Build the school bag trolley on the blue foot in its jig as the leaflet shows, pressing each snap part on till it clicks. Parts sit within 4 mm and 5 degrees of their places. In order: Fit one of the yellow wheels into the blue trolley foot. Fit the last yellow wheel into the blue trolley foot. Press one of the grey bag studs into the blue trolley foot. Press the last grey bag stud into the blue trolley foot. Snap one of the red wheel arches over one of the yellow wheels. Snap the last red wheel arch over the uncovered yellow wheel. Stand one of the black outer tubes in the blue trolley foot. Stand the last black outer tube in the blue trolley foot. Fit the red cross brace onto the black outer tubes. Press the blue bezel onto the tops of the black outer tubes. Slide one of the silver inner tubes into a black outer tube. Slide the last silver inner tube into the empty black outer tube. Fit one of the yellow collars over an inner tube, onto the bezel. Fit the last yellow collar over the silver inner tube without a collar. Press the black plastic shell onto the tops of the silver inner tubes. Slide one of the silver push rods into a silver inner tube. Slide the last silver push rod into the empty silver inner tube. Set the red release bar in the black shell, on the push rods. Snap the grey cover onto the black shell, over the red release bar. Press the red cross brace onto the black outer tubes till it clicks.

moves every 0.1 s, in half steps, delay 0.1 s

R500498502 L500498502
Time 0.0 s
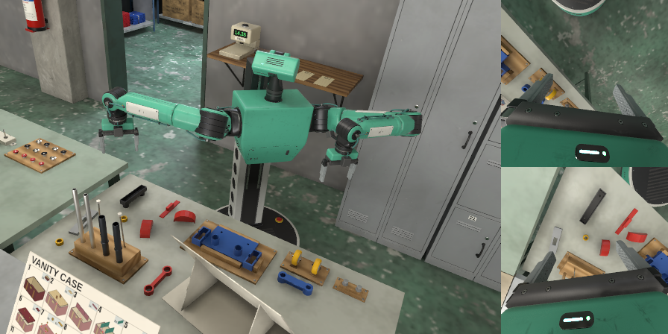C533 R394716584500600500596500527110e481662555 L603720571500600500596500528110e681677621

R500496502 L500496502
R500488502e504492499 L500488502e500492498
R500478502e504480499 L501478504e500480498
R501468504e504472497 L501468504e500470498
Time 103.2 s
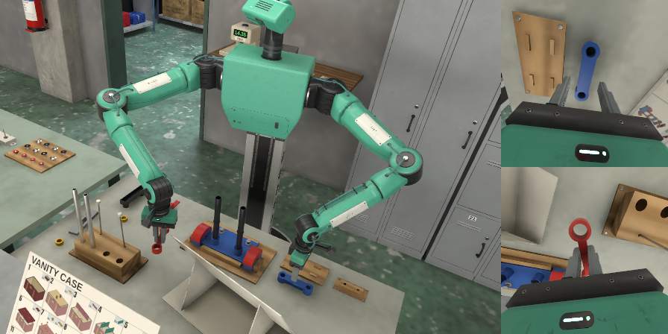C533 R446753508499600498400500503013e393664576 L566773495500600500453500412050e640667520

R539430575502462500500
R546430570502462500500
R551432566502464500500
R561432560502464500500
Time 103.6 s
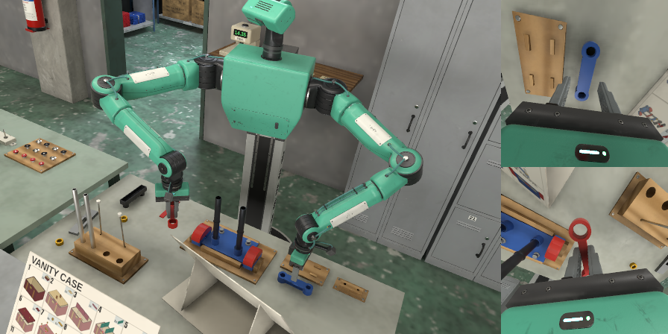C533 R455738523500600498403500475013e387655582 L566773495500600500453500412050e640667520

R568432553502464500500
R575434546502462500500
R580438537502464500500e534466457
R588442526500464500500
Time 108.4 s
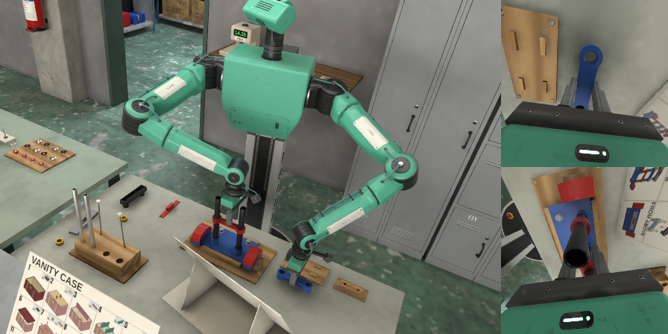C533 R506741525500600499453499411028e421658552 L563777493499600501452500412027e637670519

R496408501 L427420496e456470472
R490412499502500500508 L425426500
R463422497502502500500 L424426506
R431436495500506500500 L425426512
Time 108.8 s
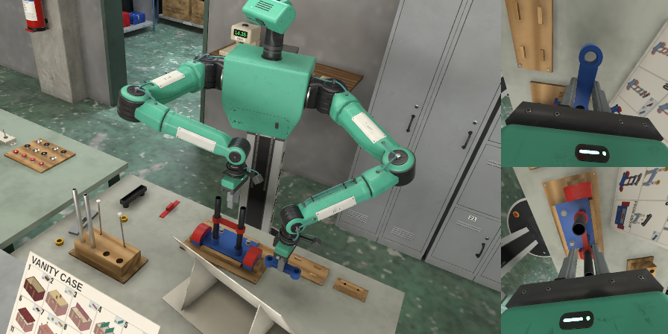C533 R505722525500600499453500412034e418647553 L549760492499600501452501412027e630663514

R408452493500508500500 L424426517
R398468490500506500500e431480556 L422428521e444470477
R395478488500506500500e434486560 L425430525e443470480
R395482488500506500500e438494561 L429430528500498500500e447472483
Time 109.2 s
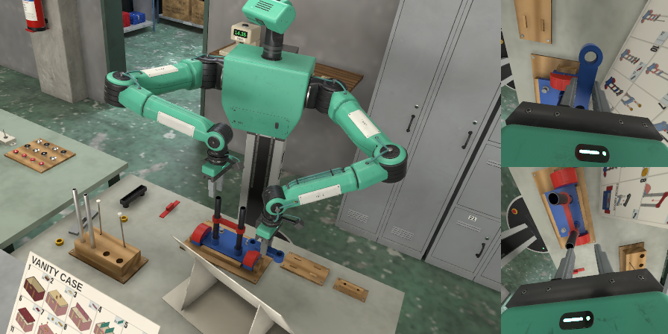C533 R490712524500600500450500413036e404641564 L535746495499600501452500412027e619657509

R393486489500506500500e444498562 L430430534e444470488
R393488489500506502500 L429430540
R393490489500506502500 L430432546
R395492488500506500500 L434436548
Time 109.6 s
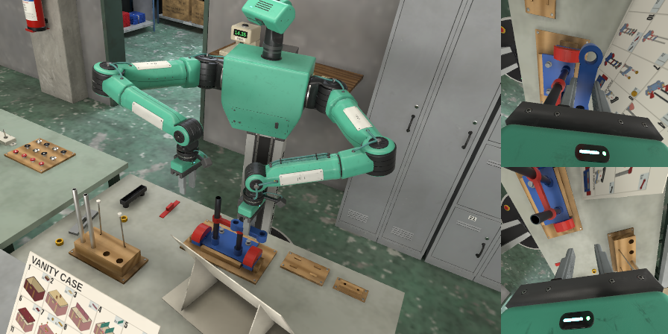C533 R463708520500600499446500416036e390639578 L517729503499600501453500412027e607650506

R395492488500506500500 L435442555
R395494488500508502500 L440450561e437474497
R395494488500508502500e476498544 L453472557
R398494490500506500500e481494537 L468494545
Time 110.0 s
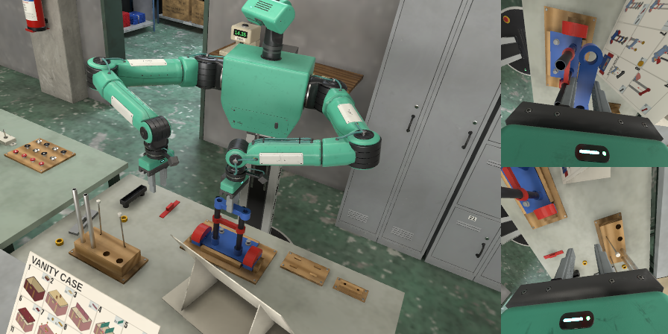C533 R440707517500600500441500419036e382641590 L502717514500600501453500412027e594644505

R399494488498506500500 L485502524
R397496488498506502500
R397496486500506502500 L504498501
R399498488500506502500
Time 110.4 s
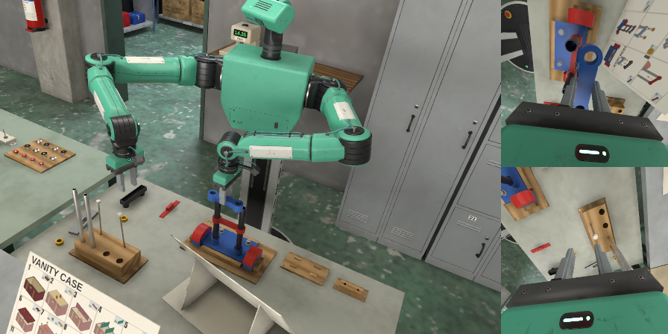C533 R416706514500600499438500422036e378641599 L498716520500600501453501412027e588643505

R397502488500506502500 L502498502
R400506490500506500500
R420514493498506500500e500506498
R445520494498504502500e501506496
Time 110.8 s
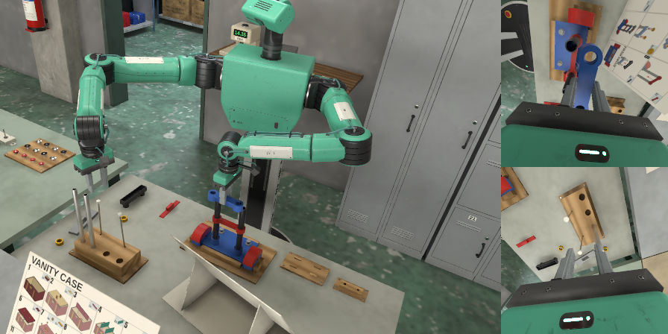C533 R393707511501600500434501425036e376643603 L498716520500600501453501412027e589643505

R473512498e503504492
hold
hold
hold
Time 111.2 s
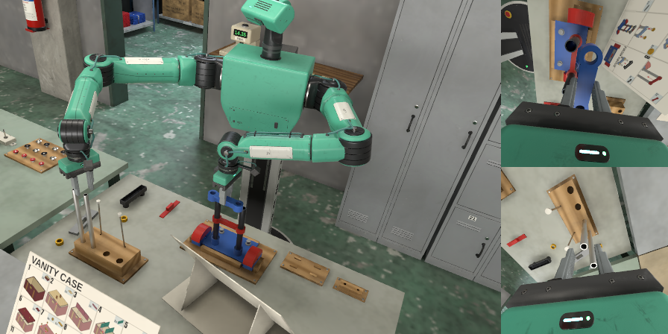C533 R385710510500600500433500426036e376643603 L498717520500600501453501412027e589643505

R502498502
hold
L504498501
R506496501 L506498499
hold
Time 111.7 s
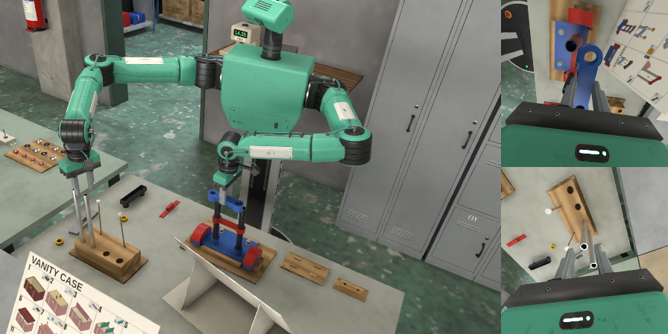C533 R385710510500600500433500426036e376643603 L498716520500600501453501412027e589643505

hold
R502498502
hold
R502512502500502500500 L508502513
R502538500 L518508530
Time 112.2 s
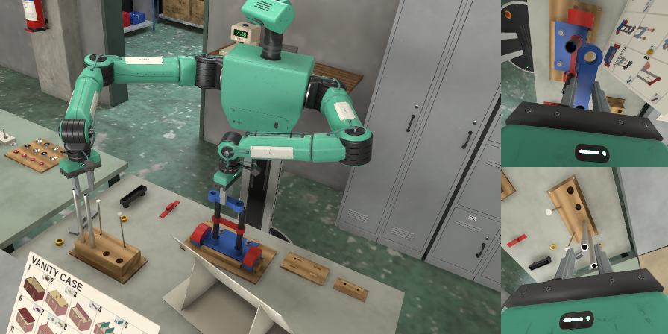C533 R386710510500600500433500426036e376643603 L498716520500600501453501412027e589643505

R504550499 L525512535
R504544501500500502500 L522514529
R502528502500500502464 L515514520
R502510502 L508516511
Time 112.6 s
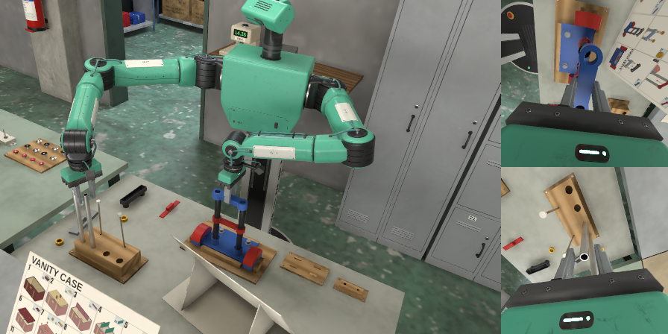C533 R386719510500600500432500427036e376647602 L502719526499600501453500412027e591645505

L503514504
hold
hold
hold
